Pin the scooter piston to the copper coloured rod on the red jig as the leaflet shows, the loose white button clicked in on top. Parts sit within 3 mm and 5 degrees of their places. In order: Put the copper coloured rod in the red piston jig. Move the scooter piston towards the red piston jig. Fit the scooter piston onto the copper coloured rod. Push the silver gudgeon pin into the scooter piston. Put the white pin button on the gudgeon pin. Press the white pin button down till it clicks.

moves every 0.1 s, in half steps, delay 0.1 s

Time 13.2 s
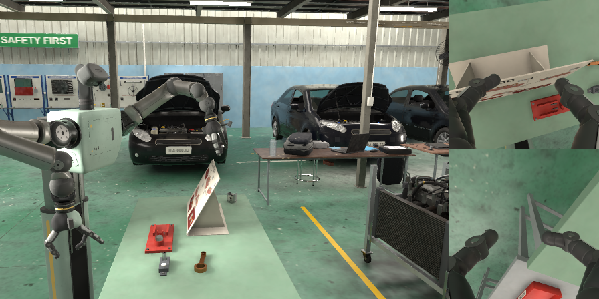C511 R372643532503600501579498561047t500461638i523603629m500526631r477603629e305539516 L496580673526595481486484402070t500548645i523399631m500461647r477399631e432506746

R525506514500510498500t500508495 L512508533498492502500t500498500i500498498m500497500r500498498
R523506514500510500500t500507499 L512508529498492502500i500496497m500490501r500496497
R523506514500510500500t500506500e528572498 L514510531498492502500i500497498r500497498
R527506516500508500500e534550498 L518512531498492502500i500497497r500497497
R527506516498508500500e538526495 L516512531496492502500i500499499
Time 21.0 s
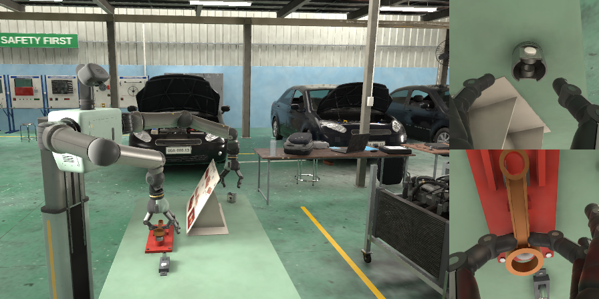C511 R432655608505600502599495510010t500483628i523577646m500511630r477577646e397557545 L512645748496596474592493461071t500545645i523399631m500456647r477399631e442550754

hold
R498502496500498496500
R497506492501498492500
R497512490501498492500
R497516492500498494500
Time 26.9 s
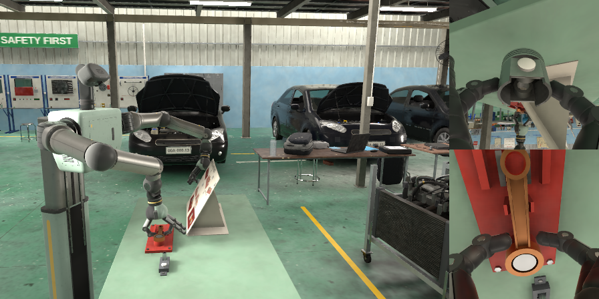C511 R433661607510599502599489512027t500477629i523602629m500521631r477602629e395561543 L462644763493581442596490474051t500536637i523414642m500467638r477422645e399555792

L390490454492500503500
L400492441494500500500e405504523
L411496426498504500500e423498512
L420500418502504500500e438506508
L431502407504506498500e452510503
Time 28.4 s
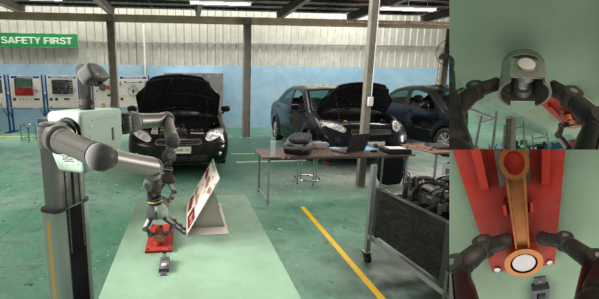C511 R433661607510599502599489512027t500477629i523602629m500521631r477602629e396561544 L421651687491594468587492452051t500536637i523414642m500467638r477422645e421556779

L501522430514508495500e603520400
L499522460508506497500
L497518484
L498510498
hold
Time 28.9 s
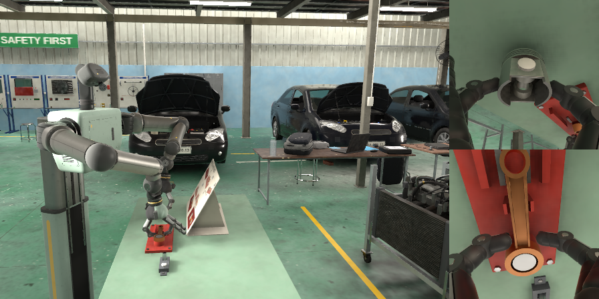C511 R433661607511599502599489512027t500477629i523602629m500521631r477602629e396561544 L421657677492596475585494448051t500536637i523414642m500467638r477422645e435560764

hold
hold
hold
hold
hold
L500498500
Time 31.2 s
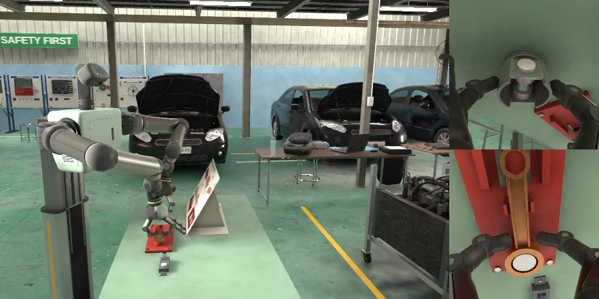C511 R433661607510599502599489512027t500477629i523602629m500521631r477602629e396561544 L422660677492596475585494448058t500539641i523414642m500463643r477422645e435562763

Lt500504502i500491493r500483489
Lt500503501i500492494m500498500r500484489
Lt500502500i500492494m500499499r500489491
Li500493494r500493494
Li500496496
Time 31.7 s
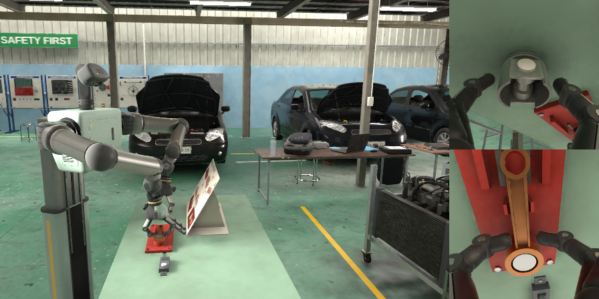C511 R433661607510599502599489512027t500477629i523602629m500521631r477602629e396561544 L422660677492596475585494448072t500546645i523402633m500456647r477400632e435562763

Li500497497r500498498
hold
hold
R498488500 L498490502r500497498
R496474502502502498500 L498478504r500495496
R493454515508506495500 L500460506r500496496
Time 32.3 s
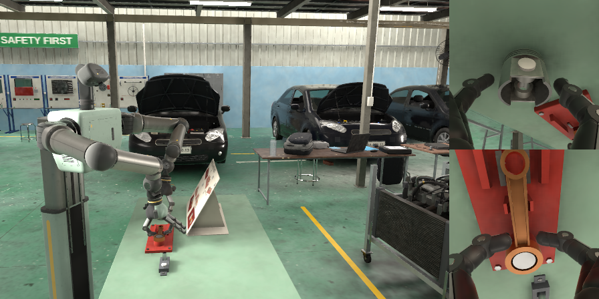C511 R433659607511599503599489511027t500477629i523602629m500521631r477602629e395560543 L422658678492596475585494448073t500546645i523401632m500455647r477400632e435561764

R486438533516510495500t500498500m500502500e489474485 L501448512r500497497
R476438560527518490500t500495500m500506500 L502442528496500502500i500496496
R468448583537528487500t500491500m500509500 L504444550492500505500r500496496
R461468603547532487500t500490502m500511502 L505452576488500507500
R460486613553534488500t500488507m500511507 L509464596482500507500
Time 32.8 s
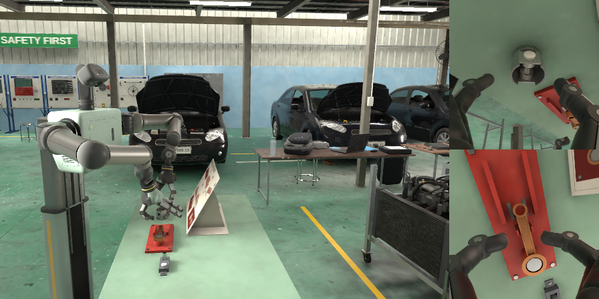C511 R428645622521595523598480491039t500471629i523603629m500528631r477603629e391558538 L424645686490595471585493448073t500546645i523401632m500455647r477400632e426556775

R458498615557534490500t500488511m500511511e461584483 L512474609479500510500
R458504615560530492500t500490513m500507512 L510482612481500511500
R460514611560528496500t500493509m500507509 L510482606481500511500
R463524605558526498500 L511480597483500509500
R476530586546520499500t500499502e437612523 L507484572488500507500e451506512
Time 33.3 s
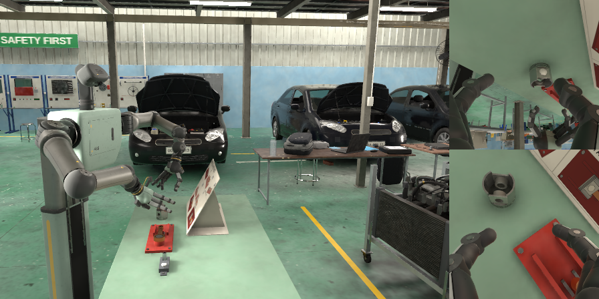C511 R417646655539571559588490454069t500456644i523603629m500543645r477603629e380583536 L427639716481587454586492450073t500546645i523401632m500455647r477400632e389554795

R487536569532514500500 L503488548492500505500
R497528544518506497500 L501494520496500502500
R502520522508502497500t500499500
R503510508
L498498498
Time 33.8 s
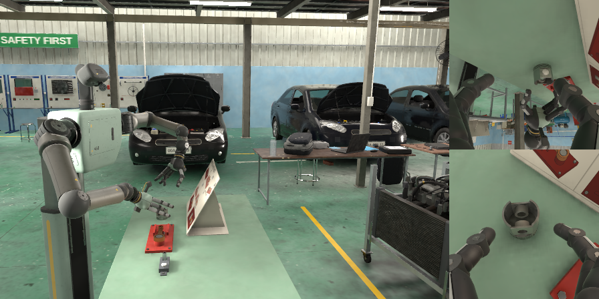C511 R416652669545558568584500445072t500454645i523603629m500544647r477603629e371603542 L428637724479584449586492450073t500546645i523401632m500455647r477400632e381555797

hold
hold
R498504504
R501508510 L498498498
R505514518
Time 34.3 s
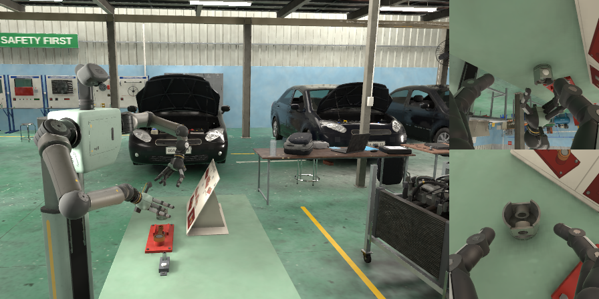C511 R416653670545558568584500445072t500454645i523603629m500544647r477603629e371603543 L428637725479584450586492450073t500546645i523401632m500455647r477400632e381555797

R508518524
R510522523500498500500
R510522521t500501499m500498498e516510523
R509524519t500505494m500495493e514510525
R511522519t500508490m500492489e510512523
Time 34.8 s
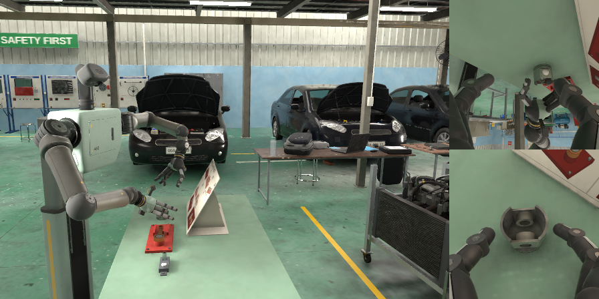C511 R420659677544558569584500446068t500456644i523603629m500541644r477603629e375608550 L428637725479584450586492450073t500546645i523401632m500455647r477400632e381555797

R509518515t500510486m500496493e508510522
R505512510t500504493m500496493e507506514
R500504504m500496494
Rt500503504i500498502m500488498r500498502
Rt500512503i500494505m500478496r500494505
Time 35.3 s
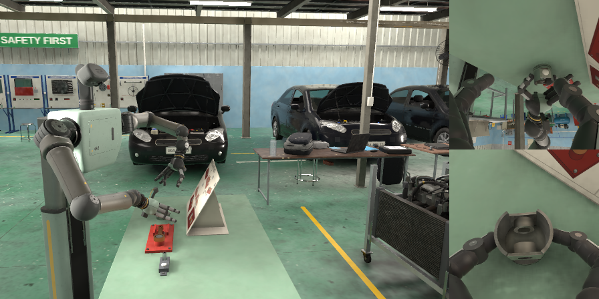C511 R421662680544558569584500446055t500463633i523603629m500535633r477603629e376609553 L428637725479584450586492450073t500546645i523401632m500455647r477400632e381555797

Rt500520499m500471492
Rt500521497i500494505m500473491r500494505
Rt500522491i500494505m500473487r500494505
Rt500522490i500494505r500494505
Ri500493505r500493505
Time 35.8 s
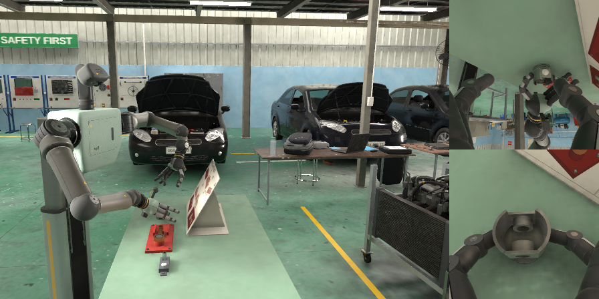C511 R421662680544557569584500446051t500464638i523593637m500532635r477593637e376609553 L428637725479584450586492450073t500546645i523401632m500455647r477400632e381555797

R498500500i500496503r500496503
R498494500
R498484498
R500468496498496496500
R500456494493490490500
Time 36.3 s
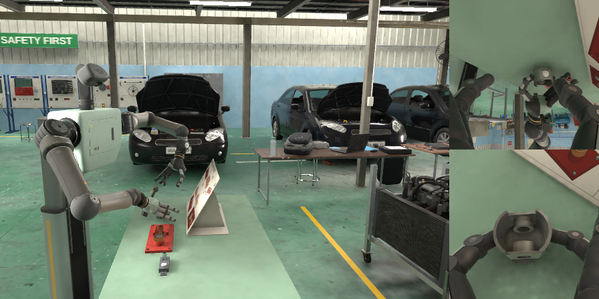C511 R421660680544558569584500446051t500464636i523590640m500533634r477590640e376609553 L428637725479584450586492450073t500546645i523401632m500455647r477400632e381555797

R501444486485478481500e533454484
R501438480476466472500t500520493i500499500m500473489r500499500e545434479
R504438474469456462500e548420476
R502450470467450458500e543418479
R504464466467446454500t500520492i500496502m500474489r500496502e533422480
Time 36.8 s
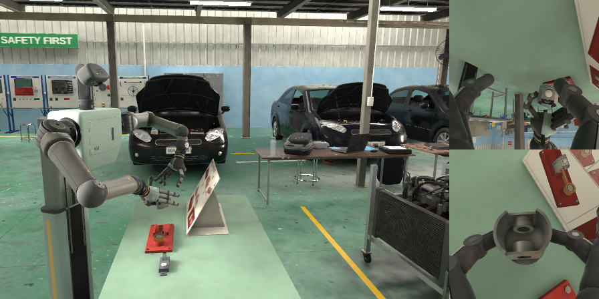C511 R422646675539561569592469476051t500464636i523588640m500533634r477588640e385595548 L428637725479584450586492450073t500546645i523401632m500455647r477400632e381555797

R504478466467444456500i500494503r500494503
R504486468469444456500i500494504m500474490r500494504
R504492468469442456500t500519492i500494503r500494503
R504496468471442456500e513444489
R504498468473442456500i500499500m500475490r500499500
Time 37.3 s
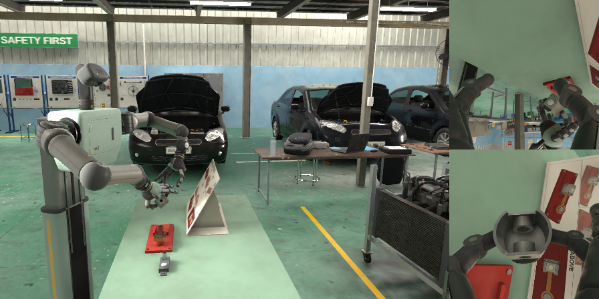C511 R424642666530568568567435536051t500464636i523581644m500533635r477581644e390578543 L428637725479584450586492450073t500546645i523401632m500455647r477400632e381555797

R504498468475440458500i500499500r500499500
R504498468475440458500
R504496468477440458500e506454494
R502498468479438459500e506452496
R504496468481438459500e504454496
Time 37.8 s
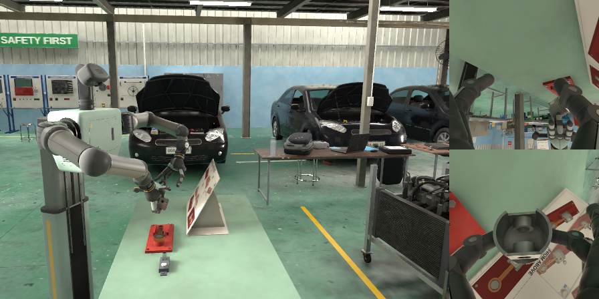C511 R425642657520573566504433574051t500464636i523579645m500533635r477579645e392565540 L428637725479584450586492450073t500546645i523401632m500455647r477400632e381555797

R504496468481438457500
R504498468483436459500
R504498468485434459500
R504500466485434459500i500499500m500476491r500499500
R504502468487436461500e507462508
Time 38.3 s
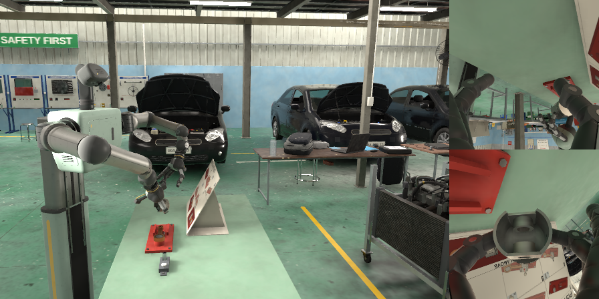C511 R426642647509578562432460561051t500464636i523578645m500533635r477578645e392552539 L428637725479584450586492450073t500546645i523401632m500455647r477400632e381555797

R504508468489432461500
R504516468491432461500
R502526468491434463500
R504534470493438464500
R502540476496450472500
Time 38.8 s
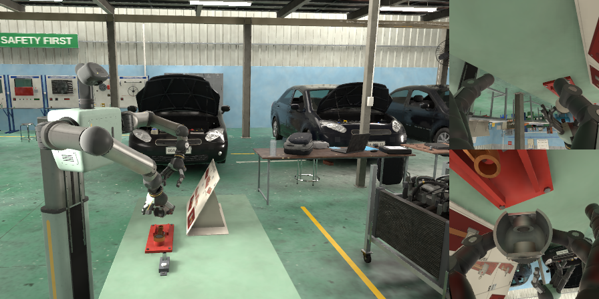C511 R428647639501581559401491513051t500464636i523578645m500533635r477578645e394547541 L428637725479584450586492450073t500546645i523401632m500455647r477400632e381554797

R499540484497464482500
R497532490497480490500e506524506
R498520496500494496500m500476492e500526498
R498508496e498516496
R498500498500500498500e500504500
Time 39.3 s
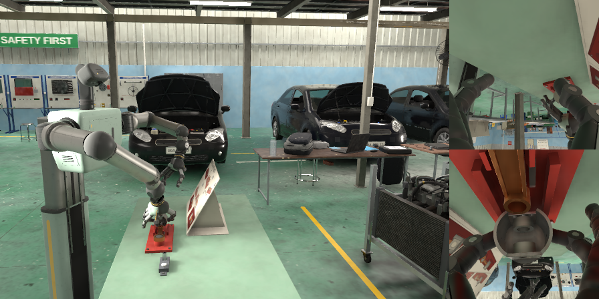C511 R428656636497582557401503490051t500464635i523578645m500533635r477578645e396551543 L428637725479584450586492450073t500546645i523401632m500455647r477400632e381555797

Rm500474491
hold
hold
R500502496502498504500t500519492m500473490
R500508494504496506500
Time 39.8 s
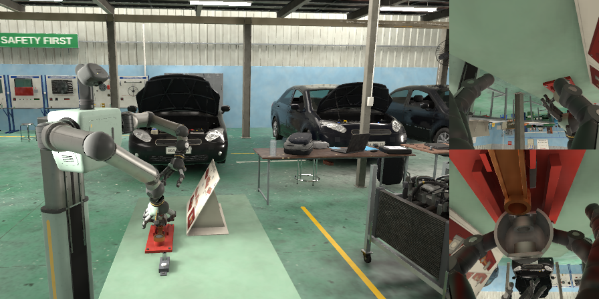C511 R428656636496582557401503489051t500465635i523578645m500534635r477578645e396552543 L428637725479584450586492450073t500546645i523401632m500455647r477400632e381555797

R501514492505496508500
R501516490505496508500
R501512486
R501506482502500502500
R500502478
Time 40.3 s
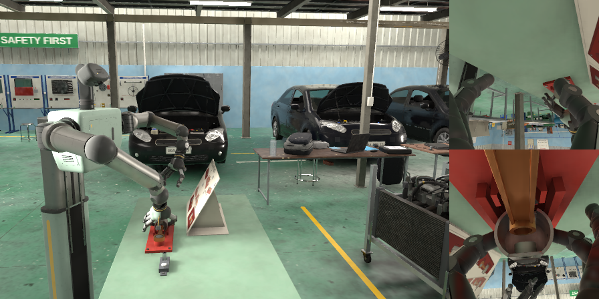C511 R429660633490580559401498487051t500465635i523578645m500534635r477578645e396555543 L428637725479584450586492450073t500546645i523401632m500455647r477400632e381555797

R498500474
R500498472
R500500472
R500500476e489512487
R501498480e489516487
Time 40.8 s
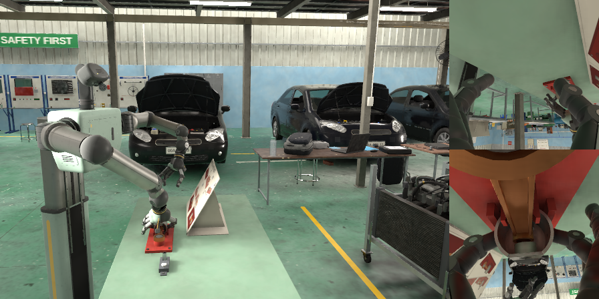C511 R429660627490580560401498487051t500465635i523578645m500534635r477578645e393554540 L428637725479584450586492450073t500546645i523401632m500455647r477400632e381555797

R499498486e491506493
R499500492t500515495m500479494
R498500496t500505499m500492499
Rt500500501m500500501
R498500496t500499501m500500501
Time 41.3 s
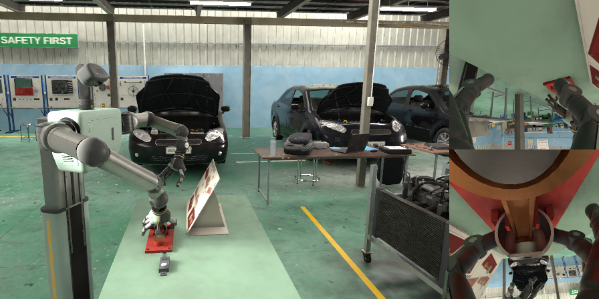C511 R430660625490580560401498487053t500464635i523578645m500535636r477578645e391556538 L428637725479584450586492450073t500546645i523401632m500455647r477400632e381555797

Rt500500501m500500502
Rt500500502m500500503
Rt500497505i500502499m500502505r500502499
Rt500494508i500509496m500506510r500509496
Rt500494507i500513493m500506508r500513493
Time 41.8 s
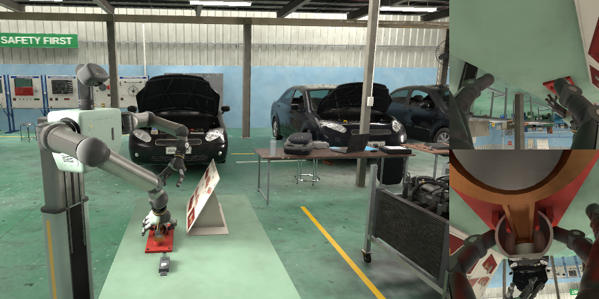C511 R430660624490580560401498487062t500460641i523580644m500540643r477580644e391556538 L428637725479584450586492450073t500546645i523401632m500455647r477400632e381555797

Rt500496504i500517490m500504504r500517490
Ri500515490r500515490
Rt500499500i500511492r500511492
Ri500507495r500507495
hold
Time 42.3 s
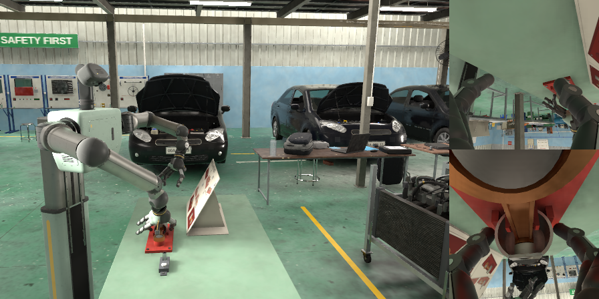C511 R430660624490580560401498487071t500455645i523600632m500544647r477600632e391556538 L428637725479584450586492450073t500546645i523401632m500455647r477400632e381555797

hold
Ri500501499r500501499
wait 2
R498490498
R498478496
R499460492
R501450486498500500500
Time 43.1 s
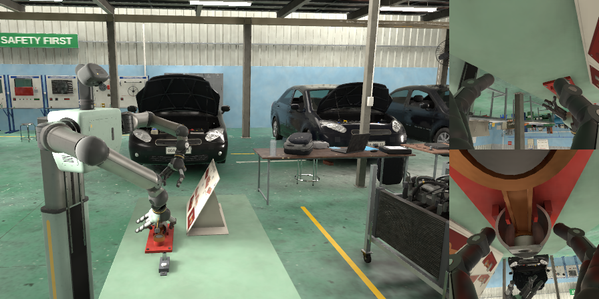C511 R430657624490580560401498487071t500455645i523601631m500544647r477601631e391555538 L428637725479584450586492450073t500546645i523401632m500455647r477400632e381555797

R504450470492500499500
R510458449486500499500t500501498m500499498
R517474425478498500500t500505493m500495493
R523488402470498500500t500508489m500492489
R524494392464498501500t500510486m500491486e505464510
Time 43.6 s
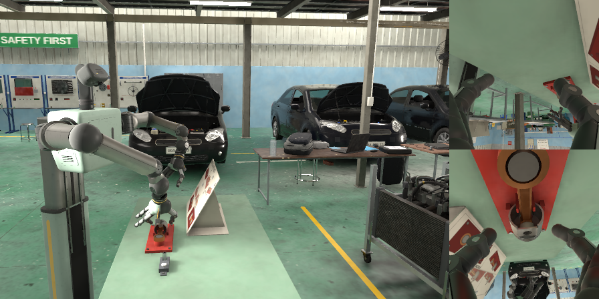C511 R433647610491587548401497487064t500458641i523601631m500540643r477601631e388544535 L428637725479584450586492450073t500546645i523401632m500455647r477400632e381555797

R524496390462500501500t500510489m500491490
R526498388462500499500t500507493m500491494e511482515
R526504390462498499500t500504497m500490498e513494513
R523514394464498499500t500502500m500495500e517512515
R521526402466500498500t500503501m500495500e519518515
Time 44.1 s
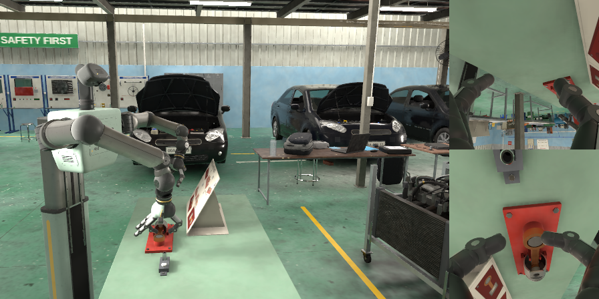C511 R441647579491598516401493488036t500471627i523601631m500525630r477601631e389537537 L428637725479584450586492450073t500546645i523401632m500455647r477400632e381555797

R515536427474500500500t500505502m500497500e517530511
R508540449482500499500t500505500i500501499m500498499r500501499e515536509
R500534474490500499500t500508498i500499501m500491496r500499501
R497522490t500501500i500502498m500499500r500502498
Ri500502498m500498500r500502498
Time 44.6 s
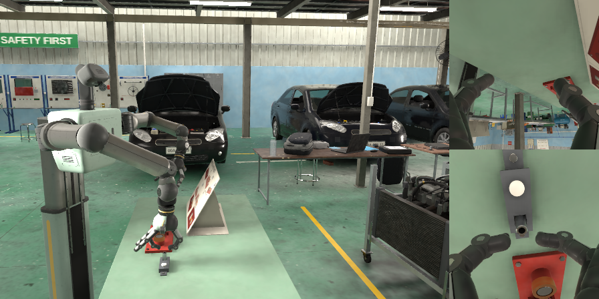C511 R444657564491600499401491489023t500477628i523600631m500518628r477600631e392544539 L428637725479584450586492450073t500546645i523401632m500455647r477400632e381555797

Rt500505498i500499500m500492497r500499500
R498500500t500501500i500503497m500502501r500503497
Rm500504502
Ri500504496r500504496
Rt500499501i500504496r500504496
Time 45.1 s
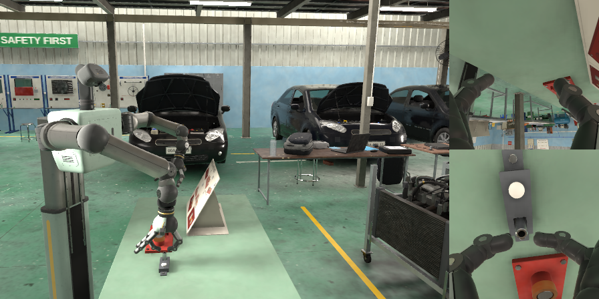C511 R444657564491600499401491489024t500478628i523600632m500520630r477600632e392545539 L428637725479584450586492450073t500546645i523401632m500455647r477400632e381555797

R498502498
R498506500i500504496r500504496
R498512500
R498520500
R498522500t500504500m500497500
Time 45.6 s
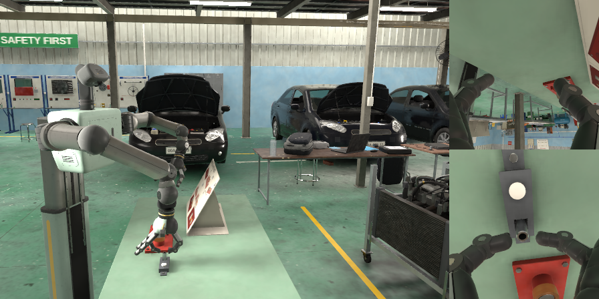C511 R444659564491600499401491489025t500477629i523599633m500521631r477599633e392546540 L428637725479584450586492450073t500546645i523401632m500455647r477400632e381555797

R498516500500498500500t500505500i500504496m500495500r500504496
R498508500t500505500m500495500
Rt500504500m500495500
Rt500503500i500504496m500495500r500504496
Rt500503500m500495500
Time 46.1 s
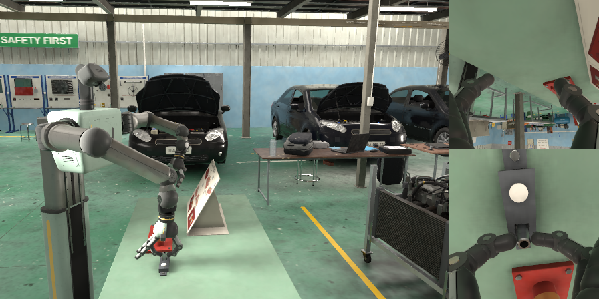C511 R444663565491600499401491488014t500483629i523598633m500514631r477598633e393548541 L428637725479584450586492450073t500546645i523401632m500455647r477400632e381555797

Rt500499500m500499500
Rt500501498i500503497m500496497r500503497
Rt500504497i500501500m500492495r500501500
R496496498t500507496i500497502m500489494r500497502
R496490498i500495504r500495504
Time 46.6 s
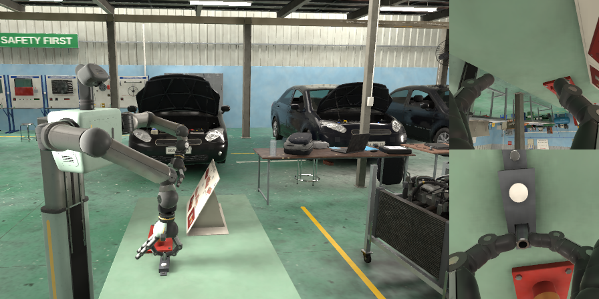C511 R444662564491600499401491488010t500483628i523597634m500511629r477597634e393548540 L428637725479584450586492450073t500546645i523401632m500455647r477400632e381555797

R496474504t500508496i500494505m500490495r500494505
R495454514i500493505r500493505
R490436531t500507497i500495503m500489495r500495503
R486424553i500497502r500497502
R479432572i500496502r500496502
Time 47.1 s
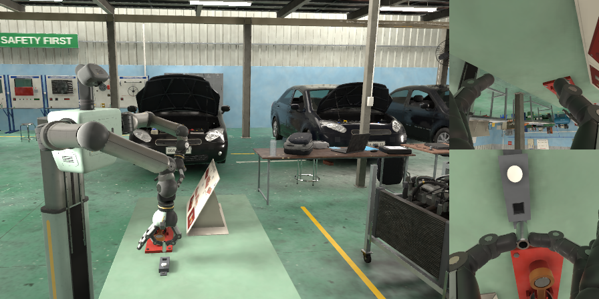C511 R443651570492600499401492489010t500484628i523589640m500511630r477589640e392543540 L428637724479584450586492450073t500546645i523401632m500455647r477400632e381555797

R476448590i500495503r500495503
R473468602
R470486610i500496502r500496502e535494546
R468498617e542500555
R468502617
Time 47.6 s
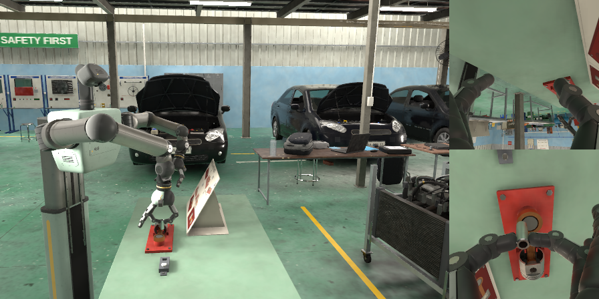C511 R435642600492600499401491489010t500484628i523582643m500511630r477582643e399537549 L428637725479584450586492450073t500546645i523401632m500455647r477400632e381555797

R470506612i500498501r500498501
R473510598
R477512578
R483512549
R491508521
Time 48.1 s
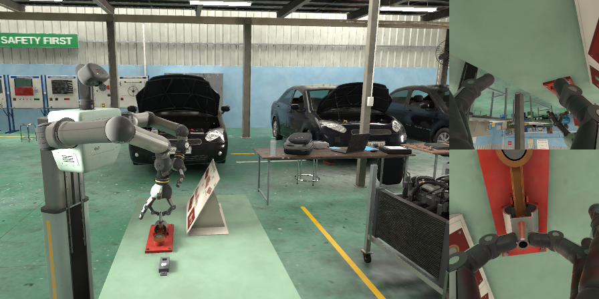C511 R429645624491600498401491489010t500484628i523581644m500511630r477581644e408541564 L428637725479584450586492450073t500546645i523401632m500455647r477400632e381555797

R496502506
hold
R498498498
hold
R498500498
R498506496500500498500
